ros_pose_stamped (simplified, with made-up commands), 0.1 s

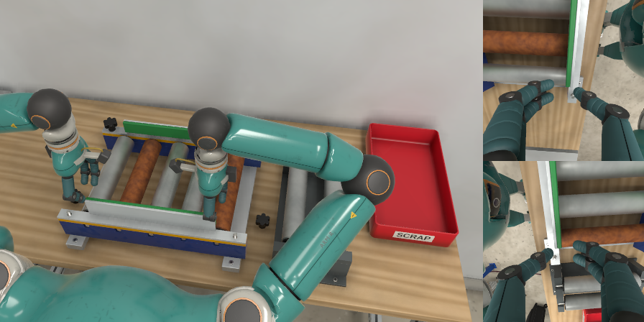R 326 -127 164, 4 1 -100, 100 0 4, 29, tips 0 -24 146, 12 22 146, -12 22 146. L 326 160 166, 4 1 -100, -100 0 -4, 29, tips 0 24 145, 12 -22 146, -12 -23 146. Base. Camera -211 -262 920, 66 10 -74, 15 -99 1
right_pose: {position: {x: 0.3258, y: -0.1265, z: 0.1643}, orientation: {x: 0.708, y: 0.706, z: 0.018, w: 0.013}}
right_gripper: {position: 0.0294}
right_thumb: {thumb_x: 0.0000, thumb_y: -0.0242, thumb_z: 0.1455}
right_index: {index_x: 0.0115, index_y: 0.0223, index_z: 0.1462}
right_middle: {middle_x: -0.0115, middle_y: 0.0223, middle_z: 0.1463}
left_pose: {position: {x: 0.3263, y: 0.1597, z: 0.1656}, orientation: {x: -0.706, y: 0.708, z: -0.011, w: 0.017}}
left_gripper: {position: 0.0292}
left_thumb: {thumb_x: 0.0000, thumb_y: 0.0238, thumb_z: 0.1453}
left_index: {index_x: 0.0115, index_y: -0.0223, index_z: 0.1462}
left_middle: {middle_x: -0.0115, middle_y: -0.0226, middle_z: 0.1464}
base: {forward: 0.0000, left: 0.0000, turn_left: 0.000}

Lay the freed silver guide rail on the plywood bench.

right_pose: {position: {x: 0.3180, y: -0.1155, z: 0.1638}, orientation: {x: 0.710, y: 0.703, z: 0.020, w: 0.014}}
right_gripper: {position: 0.0300}
right_thumb: {thumb_x: 0.0000, thumb_y: -0.0245, thumb_z: 0.1456}
right_index: {index_x: 0.0115, index_y: 0.0227, index_z: 0.1463}
right_middle: {middle_x: -0.0115, middle_y: 0.0227, middle_z: 0.1463}
left_pose: {position: {x: 0.3183, y: 0.1487, z: 0.1656}, orientation: {x: -0.705, y: 0.709, z: -0.013, w: 0.013}}
left_gripper: {position: 0.0298}
left_thumb: {thumb_x: 0.0000, thumb_y: 0.0244, thumb_z: 0.1454}
left_index: {index_x: 0.0115, index_y: -0.0227, index_z: 0.1463}
left_middle: {middle_x: -0.0115, middle_y: -0.0228, middle_z: 0.1463}
base: {forward: -0.0002, left: -0.0001, turn_left: 0.000}
